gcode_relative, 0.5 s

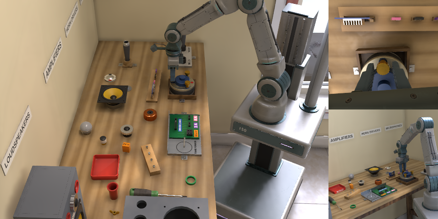R 154 -439 85, 0 -1 -100, -86 -51 0, 33. Base. Camera 1470 295 1153, -66 -39 -64, -51 86 0

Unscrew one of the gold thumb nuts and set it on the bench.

G91 G1 X-0.1 Y-0.2 Z-0.3 A0.1 B0.0 C-0.3 S0.5
